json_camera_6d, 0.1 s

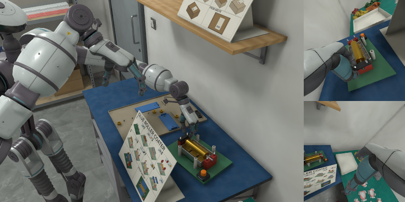R -96 -54 939, 6 83 56, 92 17 -34, 119, tips 21 -14 152, 30 130 154, 6 130 155. L 202 179 1548, -3 84 54, -64 -43 64, 14, tips 22 -35 153, 23 -82 155, 9 -55 87. Base. Camera 1118, -6 -83 -56
{"right": {"position": [-0.096, -0.054, 0.939], "rotation": [0.377, -0.539, 0.753, 0.924, 0.167, -0.343], "gripper": 0.119, "thumb": [0.021, -0.014, 0.152], "index": [0.030, 0.130, 0.154], "middle": [0.006, 0.130, 0.155]}, "left": {"position": [0.202, 0.179, 1.548], "rotation": [-0.765, 0.327, -0.555, -0.644, -0.426, 0.636], "gripper": 0.014, "thumb": [0.022, -0.035, 0.153], "index": [0.023, -0.082, 0.155], "middle": [0.009, -0.055, 0.087]}, "base": [0.000, 0.000, 0.000]}

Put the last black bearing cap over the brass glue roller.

{"right": {"position": [-0.097, -0.054, 0.939], "rotation": [0.377, -0.539, 0.753, 0.924, 0.167, -0.343], "gripper": 0.119, "thumb": [0.021, -0.014, 0.152], "index": [0.030, 0.130, 0.154], "middle": [0.006, 0.130, 0.155]}, "left": {"position": [0.201, 0.165, 1.539], "rotation": [-0.764, 0.327, -0.557, -0.645, -0.425, 0.635], "gripper": 0.014, "thumb": [0.022, -0.034, 0.153], "index": [0.023, -0.082, 0.155], "middle": [0.008, -0.056, 0.089]}, "base": [0.000, 0.000, 0.000]}
